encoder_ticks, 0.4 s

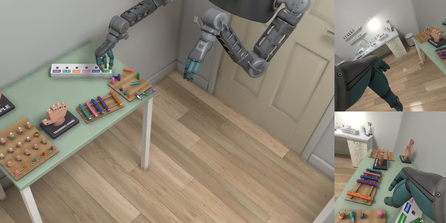R joints -19 30 17 106 32 -51 34, 459 -461 888, 20 29 -94, 85 -53 2, 11, tips 15 28 124, 15 65 126, 6 43 74, -10 40 66. L joints 25 -9 -37 120 -16 -115 29, 459 -3 1138, 0 0 -100, -100 0 0, 96, tips 15 12 123, 21 -106 124, 4 -106 125, -13 -107 122. Torso joints 466. Base. Camera 1614 468 2301, -58 -29 -76, -51 85 7
1826,2395,2241,3257,2411,1470,2434,11,15,28,124,15,65,126,6,43,74,-10,40,66,2337,1943,1630,3409,1869,741,2373,96,15,12,123,21,-106,124,4,-106,125,-13,-107,122,466,0,0,2048

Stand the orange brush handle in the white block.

1885,2431,2167,3068,2752,1625,2190,11,15,28,124,15,65,125,6,43,74,-10,40,65,2337,1943,1630,3409,1869,741,2373,96,15,12,123,21,-106,124,4,-106,125,-13,-107,122,466,0,0,2048
